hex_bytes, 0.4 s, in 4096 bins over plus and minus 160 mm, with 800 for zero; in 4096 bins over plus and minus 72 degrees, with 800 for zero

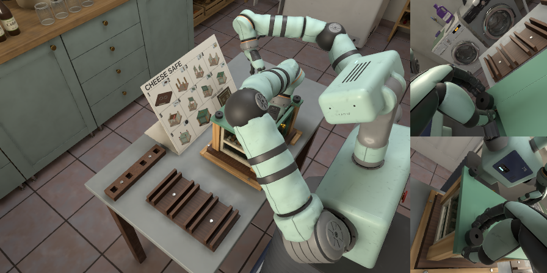R 186 709 894, -1 100 0, 37 0 -93, 33, tips 13 17 104, 20 62 106, 6 62 105. L 179 706 606, 0 100 0, 44 -1 90, 33, tips 13 -17 104, 20 -62 105, 6 -62 105. Base. Camera 917, 0 76 65, 100 0 0

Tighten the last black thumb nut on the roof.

7EE8008028067F22A296E8008008008008008008008008008107F980380380928495F80280E800800800800800800800800800800
